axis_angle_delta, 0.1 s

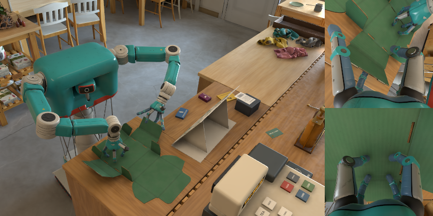R 470 -85 814, 1 -1 -100, -59 -81 0, 56, tips 0 -35 122, 38 0 123, 0 35 122, -35 0 122. L 461 162 895, 11 -69 -71, 11 -70 70, 70, tips 0 41 121, 92 0 112, 0 -42 121, -95 0 110. Base. Camera 1348 -644 1973, -55 55 -63, 68 73 5

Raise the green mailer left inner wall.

right position: -0.1 0.0 -1.3; rotation: -0.03 0.91 0.40 0.8; gripper: 6.0; thumb: 0.0 -0.2 0.1; index: -0.1 0.0 0.1; middle: 0.0 0.2 0.1; ring: -0.2 0.0 0.1
left position: 0.4 -2.3 2.5; rotation: 0.96 0.23 -0.14 0.2; gripper: 6.8; thumb: 0.0 0.0 0.0; index: 0.3 0.0 -0.3; middle: 0.0 0.2 0.0; ring: -0.2 0.0 -0.2
base: 0.0 0.0 0.0
